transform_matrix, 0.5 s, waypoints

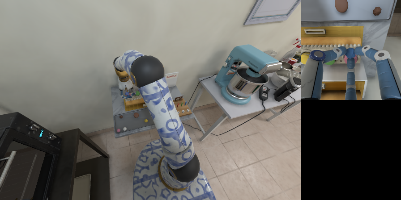R 552 152 131, -1 -1 -100, 50 86 -1, 20, tips 0 -19 146, 15 8 145, -14 8 145. Base. Head -14 51. Camera 13 132 723, 61 -16 -78, -25 -97 0
matrix: -0.864 0.504 -0.006 0.552 0.504 0.864 -0.006 0.152 0.002 -0.008 -1.000 0.131; gripper: 0.020; thumb: 0.000 -0.019 0.146; index: 0.015 0.008 0.145; middle: -0.014 0.008 0.145
base: 0.000 0.000 0.000
head: -0.251 0.892

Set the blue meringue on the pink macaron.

matrix: -0.864 0.504 -0.006 0.590 0.504 0.864 -0.006 0.153 0.002 -0.008 -1.000 0.118; gripper: 0.005; thumb: 0.000 -0.018 0.145; index: 0.013 0.007 0.144; middle: -0.012 0.007 0.144
head: -0.248 0.891
